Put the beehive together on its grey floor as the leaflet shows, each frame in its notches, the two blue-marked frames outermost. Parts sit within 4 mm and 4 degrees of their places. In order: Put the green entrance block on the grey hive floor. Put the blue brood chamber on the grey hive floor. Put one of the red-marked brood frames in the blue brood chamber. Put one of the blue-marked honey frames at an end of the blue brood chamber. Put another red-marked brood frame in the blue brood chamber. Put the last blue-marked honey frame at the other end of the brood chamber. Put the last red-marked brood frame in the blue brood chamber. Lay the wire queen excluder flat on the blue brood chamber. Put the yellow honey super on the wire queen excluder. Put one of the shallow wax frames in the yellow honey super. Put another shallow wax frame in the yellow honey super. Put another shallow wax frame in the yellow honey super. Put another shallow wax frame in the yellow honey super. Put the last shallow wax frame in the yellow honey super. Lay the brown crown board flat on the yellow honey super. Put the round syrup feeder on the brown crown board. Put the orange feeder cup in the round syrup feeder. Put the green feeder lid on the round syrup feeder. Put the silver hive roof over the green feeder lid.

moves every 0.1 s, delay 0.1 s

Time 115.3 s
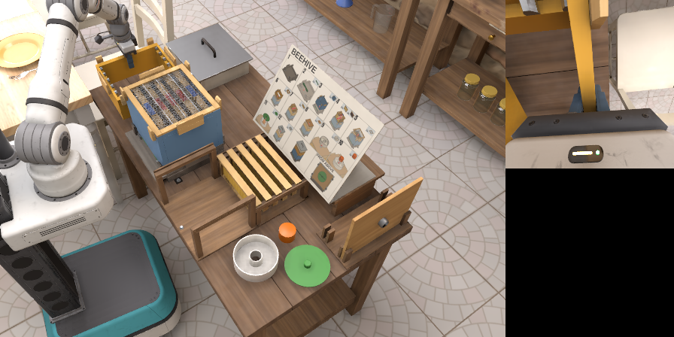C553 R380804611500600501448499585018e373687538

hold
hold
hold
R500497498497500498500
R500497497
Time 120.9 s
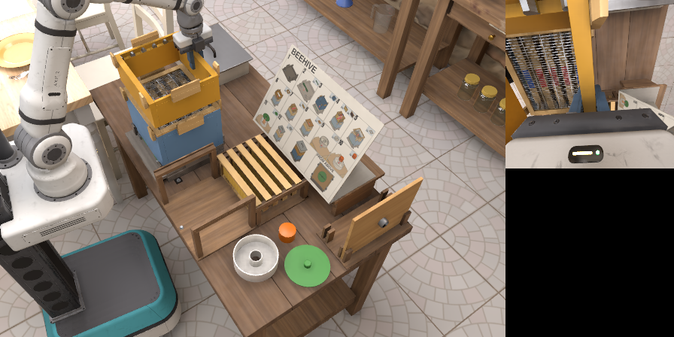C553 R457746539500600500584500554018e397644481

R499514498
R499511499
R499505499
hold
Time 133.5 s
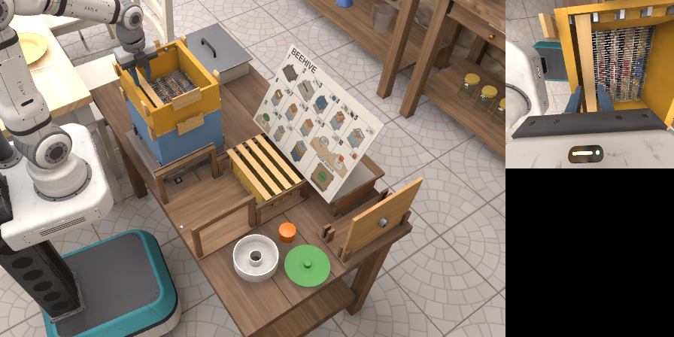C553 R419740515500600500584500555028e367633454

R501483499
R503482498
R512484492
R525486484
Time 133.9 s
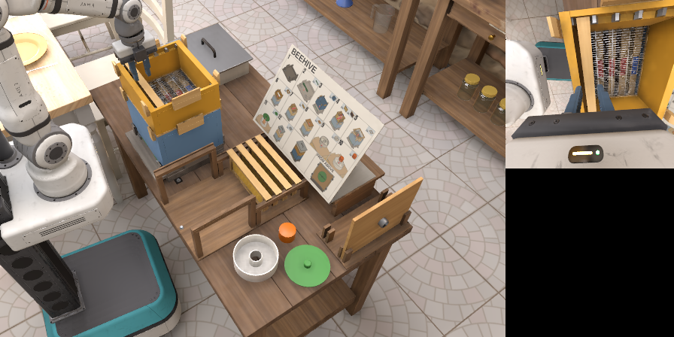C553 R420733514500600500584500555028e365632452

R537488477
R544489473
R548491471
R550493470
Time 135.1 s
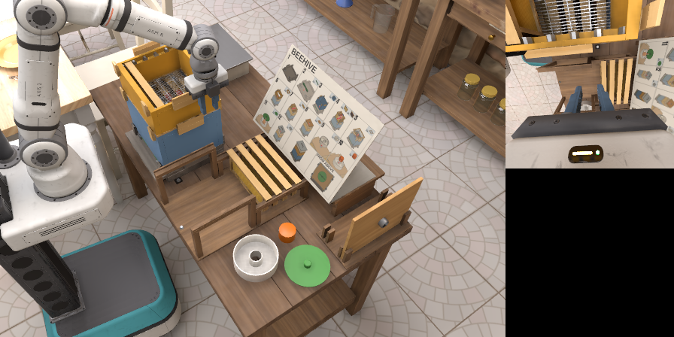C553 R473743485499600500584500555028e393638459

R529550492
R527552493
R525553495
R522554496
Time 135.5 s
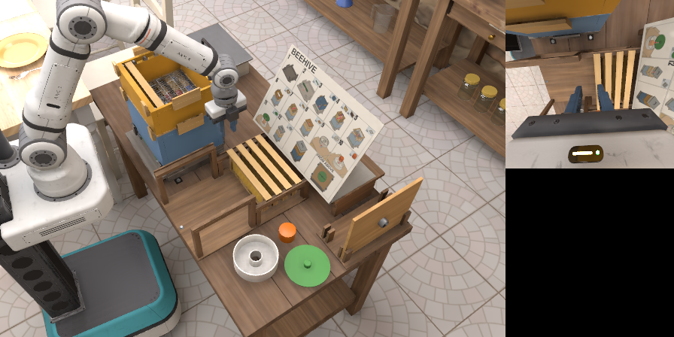C553 R484764482500600500584500554028e411646462

R519552497
R515547497
R510535498
R505519499
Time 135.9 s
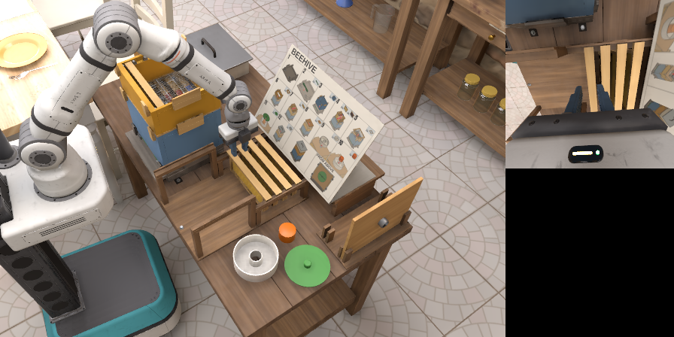C553 R492784480500600500584501554028e427657465

R501507500
hold
hold
R500500500
hold
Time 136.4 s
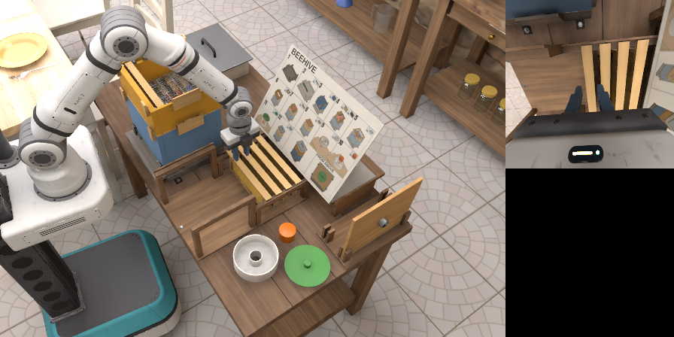C553 R492787480500600500584500555028e431660465

hold
R502503497
R505508493
R509515486
R512520482
R512521483
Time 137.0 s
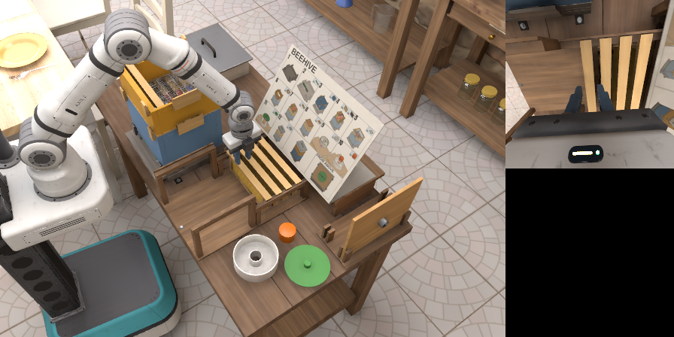C553 R494791477500600500584500555028e433662464

R508519488
R504515493500500500500
R502512498
R500507500
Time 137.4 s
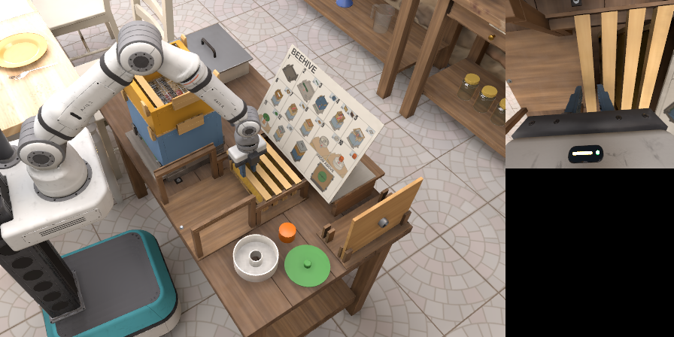C553 R498799472500600500584500555028e439668462

hold
hold
R500500499500500500482
R500500500
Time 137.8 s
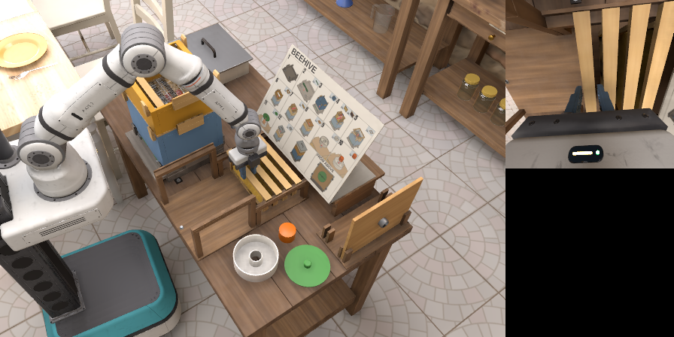C553 R498800472500600500584500555028e440669462

hold
hold
hold
hold
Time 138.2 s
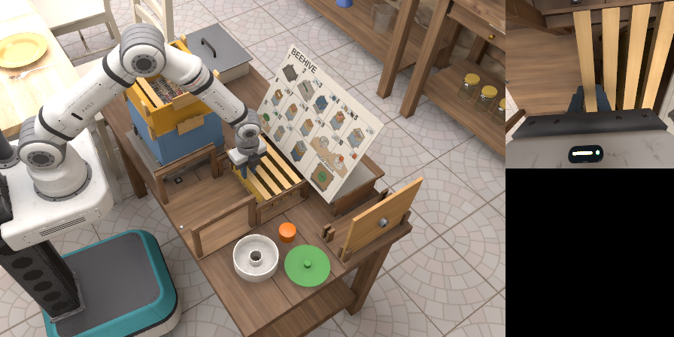C553 R498801472500600500584500555021e440669462

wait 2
R500492500
R500482500
R500466499
R499453499
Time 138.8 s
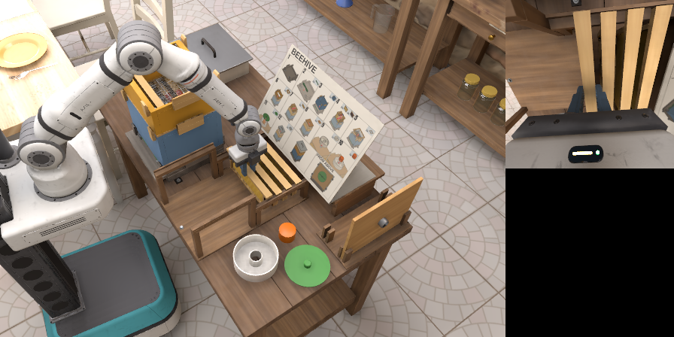C553 R498796472500600500584500555021e438667462

R500444500
R499442500
R499441501
R497441503
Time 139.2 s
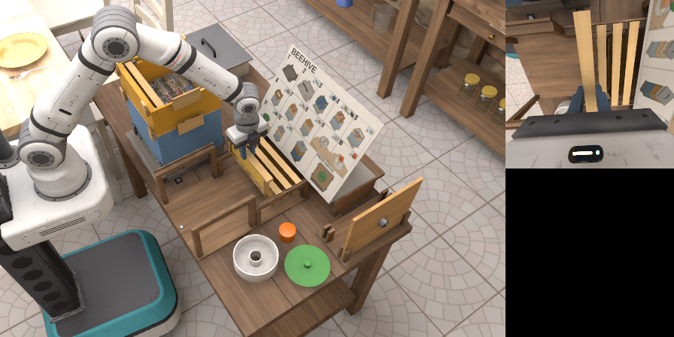C553 R498773472500600500584500555021e428657460

R495441506
R493442507
R492443509
R490443510
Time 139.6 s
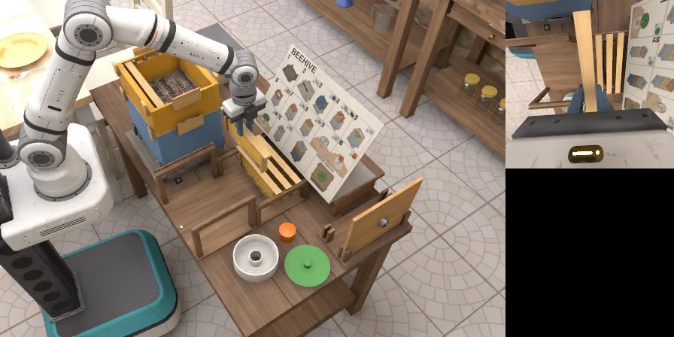C553 R496749474500600500584500555021e416648459

R488444513
R485445515
R482448518
R478452521
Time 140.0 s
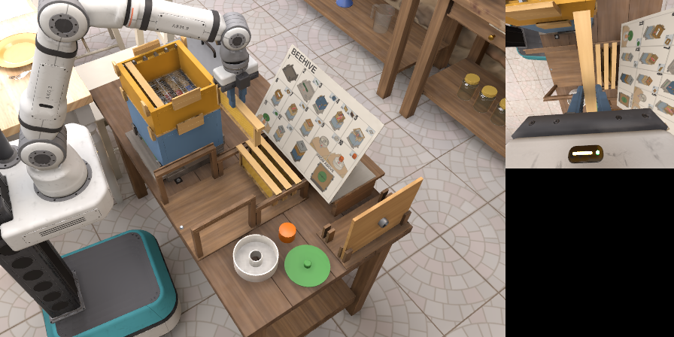C553 R491726480500600500584500555021e404642459

R471459526
R464467530
R457477531
R453485531
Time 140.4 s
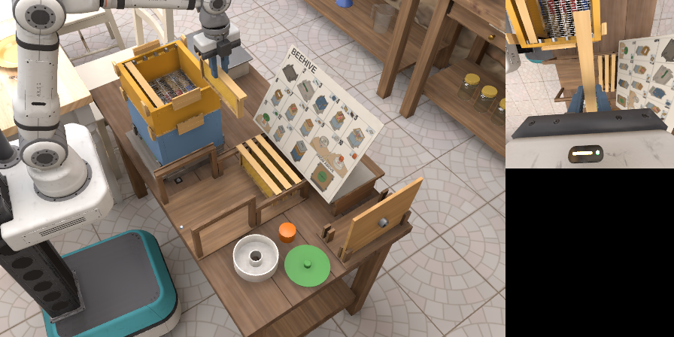C553 R478710491500600500584500555021e393637459

R451492530
R449496529
R448498528
R448500528
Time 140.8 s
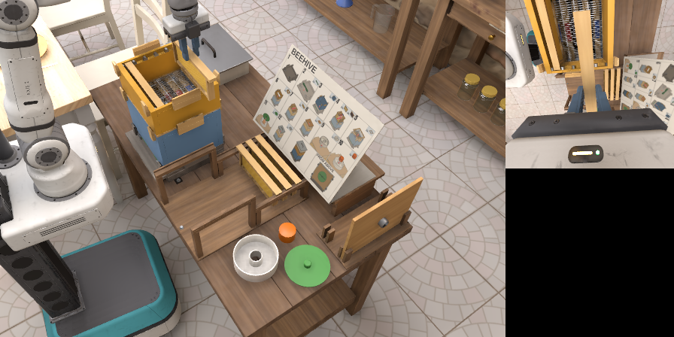C553 R458706504500600500584500555021e379634458

R448503527
R448506526
R453507523
R461508519
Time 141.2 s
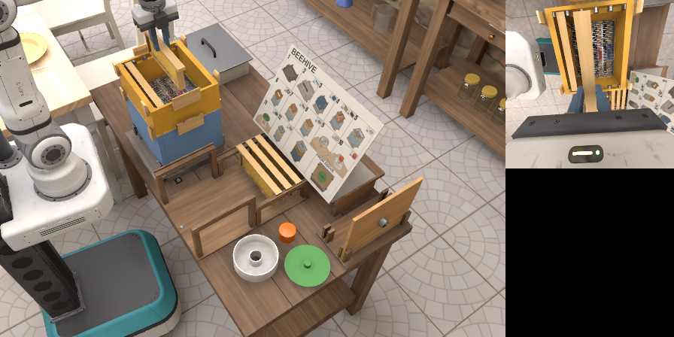C553 R436708515500600499584500555021e369633454

R475506512
R488504506
hold
hold
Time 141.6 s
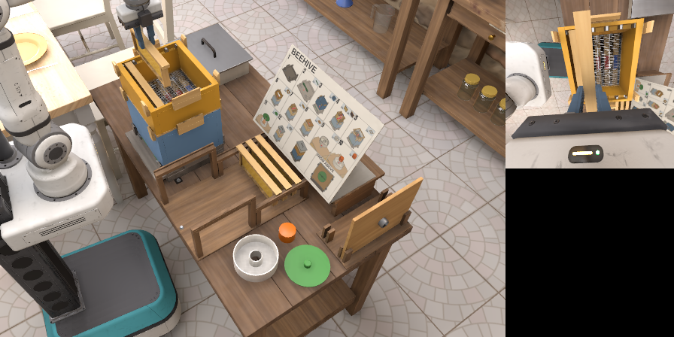C553 R427710520500600500584500555021e366632452

R500500500
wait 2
R500506500
R500513500
R500526500
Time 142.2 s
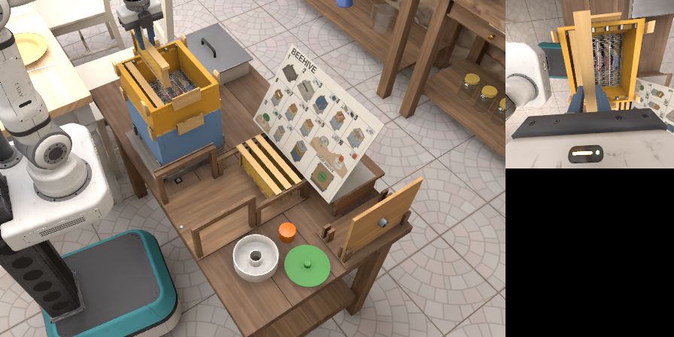C553 R427711520500600500584500555021e366632452

R500537501
R499545501501500500500
R499545502502500501500
R499538501503500501500
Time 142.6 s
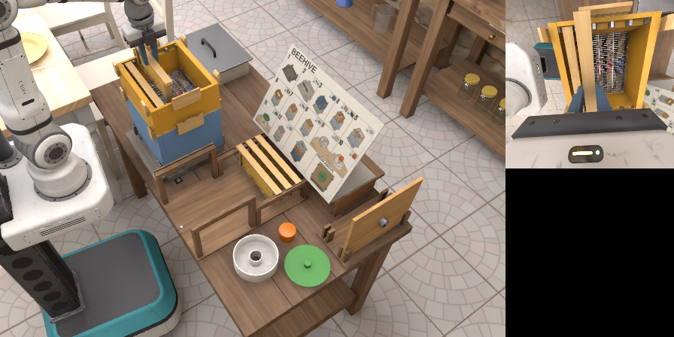C553 R427727520499600500584500555021e369633455

R499528501503500501500
R499519500
R500512500
R501508499
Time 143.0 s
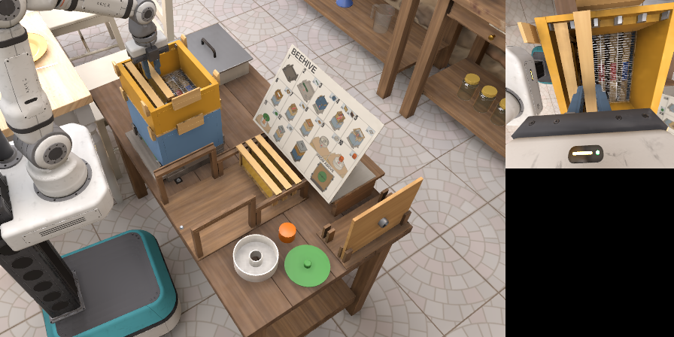C553 R426738520498600503584500555021e372633459

R502505497
R502505497498500499500
R501506499497500498500
R500507501497500498500
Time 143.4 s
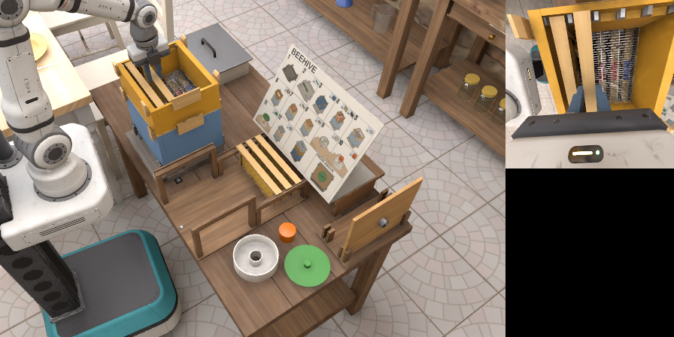C553 R427741519499600502584500555021e373633460

R499507501
hold
hold
hold
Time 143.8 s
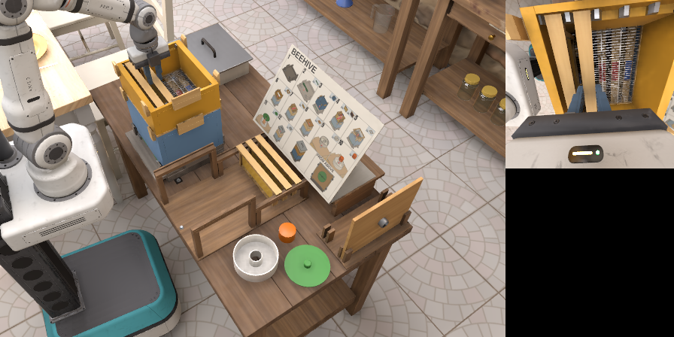C553 R427743520500600500584500555021e374634461

R500500500500500500510
R500500500500500500507
hold
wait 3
R500496500
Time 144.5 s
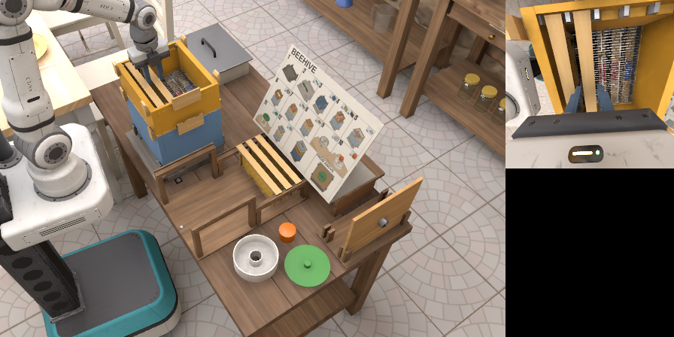C553 R427743520500600500584500555028e374634461

R500489500
R501483499
R504481497
R512483492
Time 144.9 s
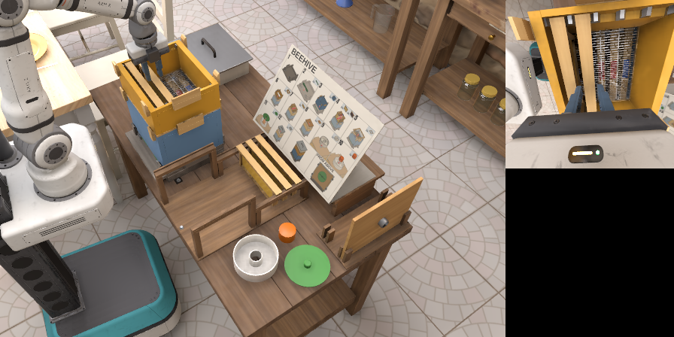C553 R427738520500600500584500555028e373633460

R524485484
R536486476
R543485471
R546486469
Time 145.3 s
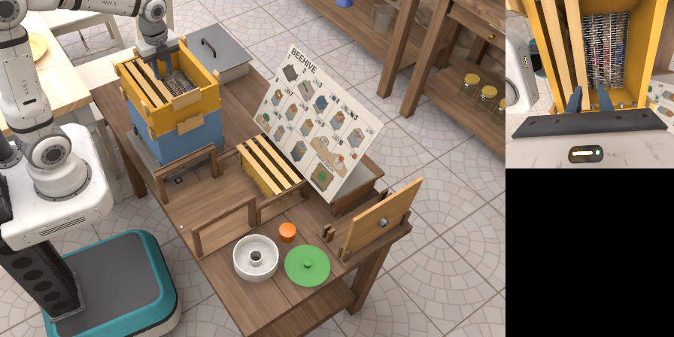C553 R438732512500600500584500555028e373633458

R547487469
R548493470
R549502471
R547515474
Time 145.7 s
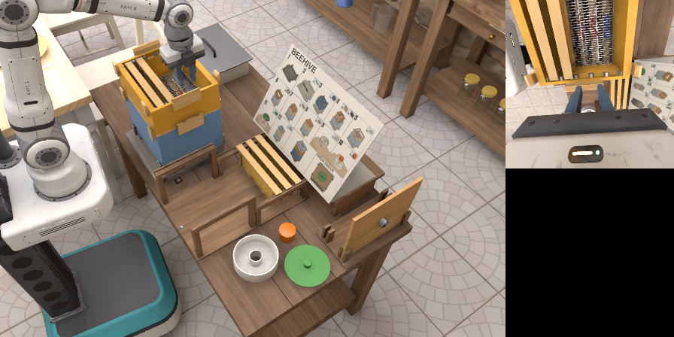C553 R458728499500600501584500555028e379634458

R544527478
R540537483
R536543487
R533547490
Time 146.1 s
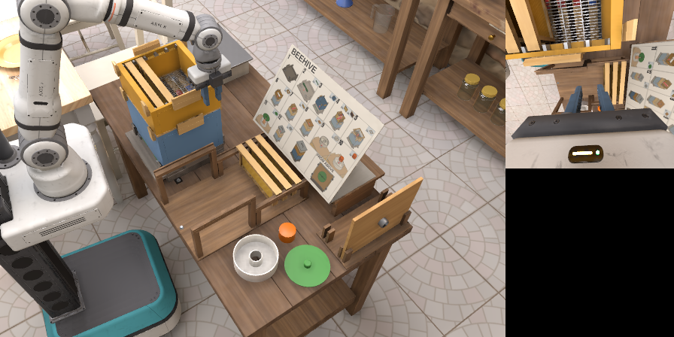C553 R475739490500600500584500555028e394638461

R531549492
R529550493
R528551495
R526552496
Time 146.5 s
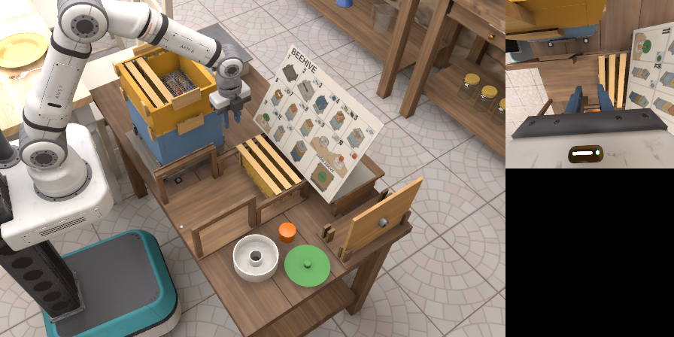C553 R488759486500600500584500555028e412646464

R526553498
R523551499
R519545500
R514533501
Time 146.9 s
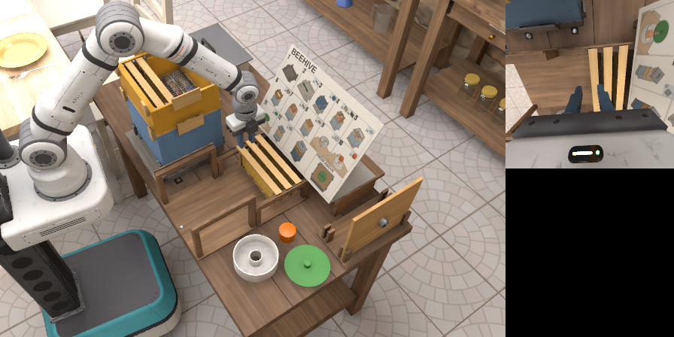C553 R498780485500600500584500555028e428658467

R507518501
R503507500
hold
hold
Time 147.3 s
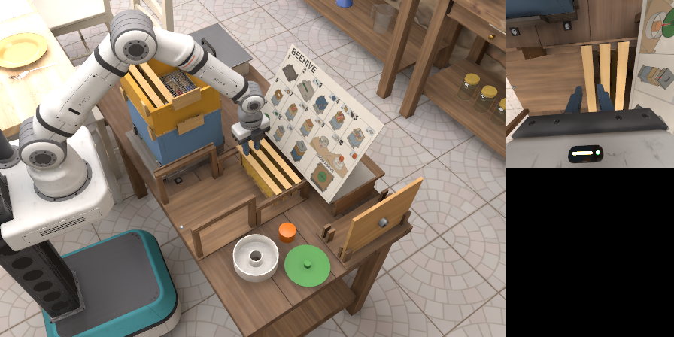C553 R500787485500600500584500555028e434664468

hold
hold
R500500500
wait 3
R502503497
R504508493
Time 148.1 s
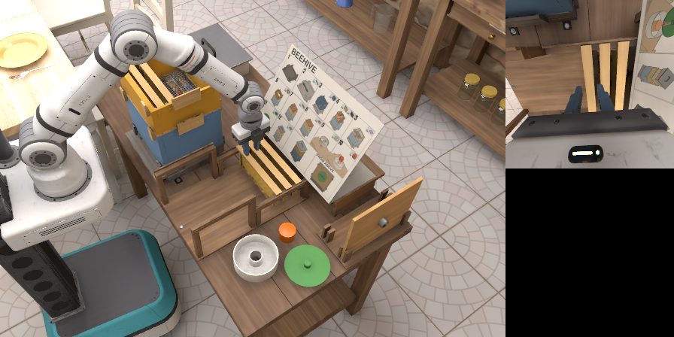C553 R501788485500600500584500555028e434665468

R509515486
R512520482
R512521483
R508519488500500501500
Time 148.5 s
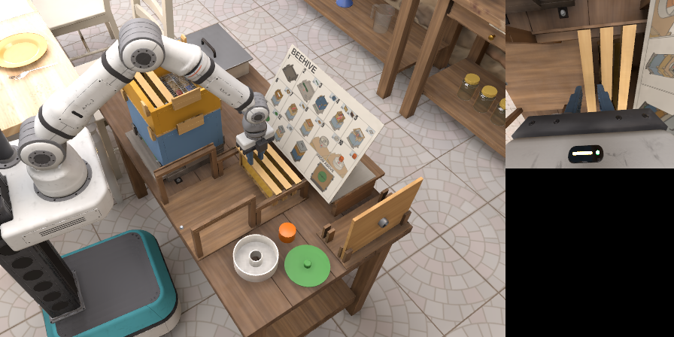C553 R504794479500600500584500555028e439668466

R504515494
R501512498
R500507499
R500502500
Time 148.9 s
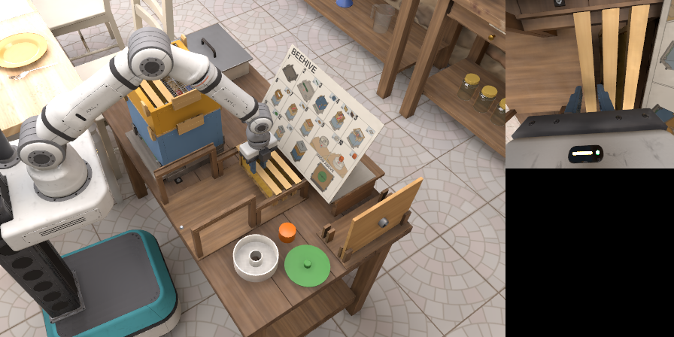C553 R506800477499600500584501555028e443673465

hold
R499500500500500500482
hold
R500499500
R500499500
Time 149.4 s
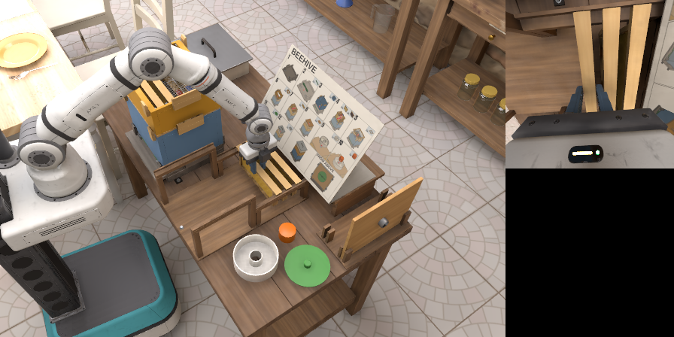C553 R506801477499600500584501555022e443674465

hold
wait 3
R500492500
R500482500
R500467500
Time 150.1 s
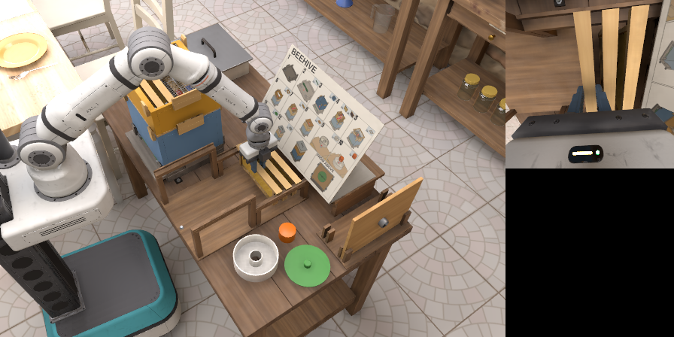C553 R506799477499600500584500555021e443673465

R499455500
R500446500
R499443500
R497442500
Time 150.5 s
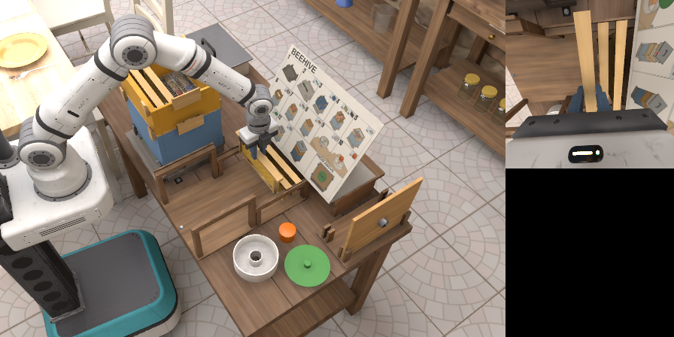C553 R506780477500600500584500555021e435664463

R494442500
R490442501
R488443502
R485444504
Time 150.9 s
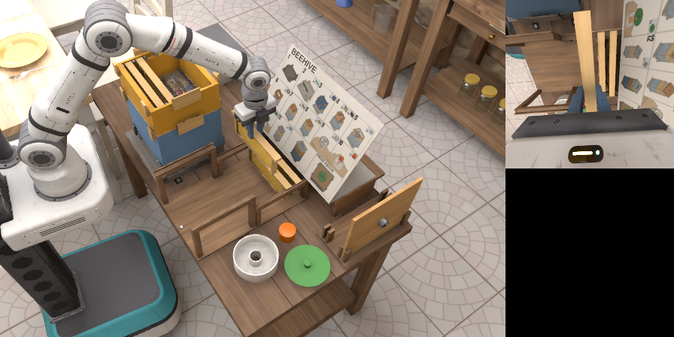C553 R503756477500600500584500555021e424654461

R483445505
R481446506
R479447508
R476449511
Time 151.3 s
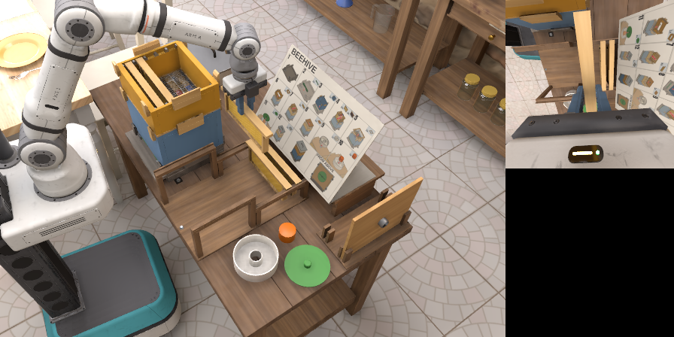C553 R496733480500600500584500555021e411645460

R473451515
R469458521500500500500
R465465526
R460475530
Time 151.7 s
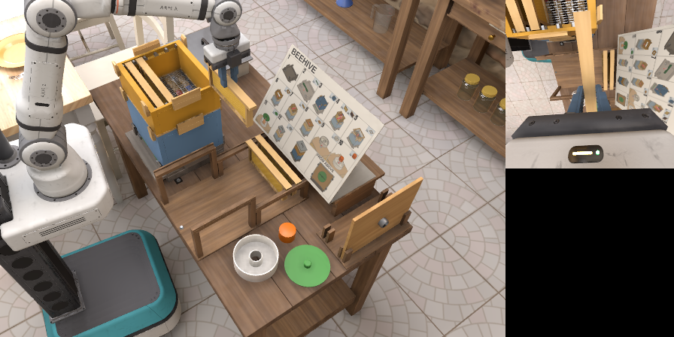C553 R484714487500600500584500555021e398639460

R457482533
R455489535
R455493535
R454496535
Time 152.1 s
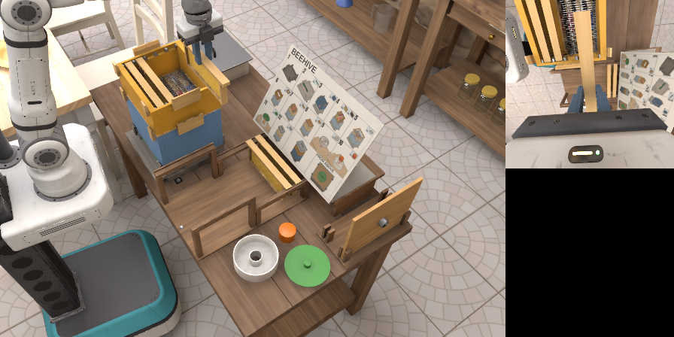C553 R467707501500600500584500555021e385635460

R453499534
R453502534
R455505533
R459507530
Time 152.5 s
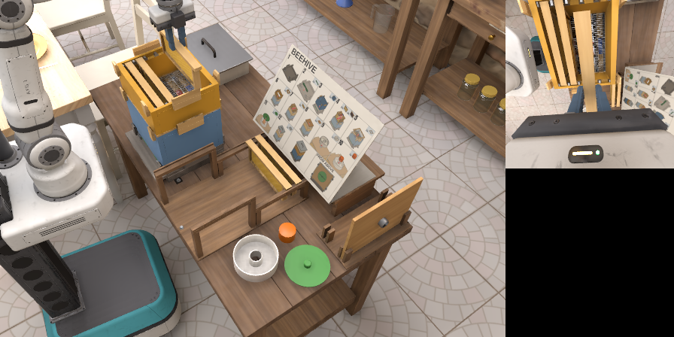C553 R447707516500600500584500555021e376634459

R465508525
R478506516
R490503508
R497501503
